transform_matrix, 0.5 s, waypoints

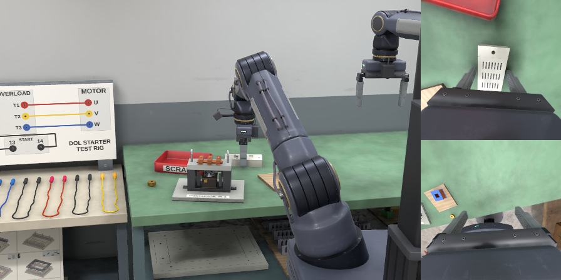R 450 -76 238, 0 0 -100, 0 -100 0, 110. L 604 298 18, 0 0 -100, 99 -10 0, 69. Base. Camera -1059 454 577, 96 -3 -29, -3 -100 0
right matrix: 1.000 0.000 -0.002 0.450 0.000 -1.000 -0.001 -0.076 -0.002 0.001 -1.000 0.238; gripper: 0.110
left matrix: 0.105 0.994 0.001 0.604 0.994 -0.105 0.001 0.298 0.001 0.000 -1.000 0.018; gripper: 0.069
base: 0.000 0.000 0.000

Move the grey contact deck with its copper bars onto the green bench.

right matrix: 1.000 0.000 -0.001 0.450 0.000 -1.000 -0.001 -0.076 -0.001 0.001 -1.000 0.238
left matrix: 0.104 0.995 0.002 0.588 0.995 -0.104 0.002 0.306 0.002 0.002 -1.000 0.078
